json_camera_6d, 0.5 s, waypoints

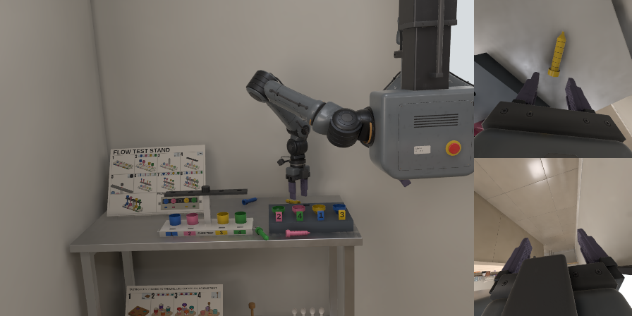R 631 80 1719, 62 79 6, 16 -21 96, 94. L 259 154 1908, 5 98 20, 81 -16 57, 53. Camera 606, -5 -98 -20
{"right": {"position": [0.631, 0.080, 1.719], "rotation": [-0.770, 0.584, 0.257, 0.165, -0.207, 0.964], "gripper": 0.094}, "left": {"position": [0.259, 0.154, 1.908], "rotation": [-0.589, -0.132, 0.797, 0.806, -0.160, 0.569], "gripper": 0.053}}

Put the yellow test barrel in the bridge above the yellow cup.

{"right": {"position": [0.631, 0.080, 1.719], "rotation": [-0.770, 0.584, 0.256, 0.164, -0.206, 0.965], "gripper": 0.094}, "left": {"position": [0.262, 0.193, 1.914], "rotation": [-0.567, -0.135, 0.812, 0.822, -0.156, 0.548], "gripper": 0.053}}
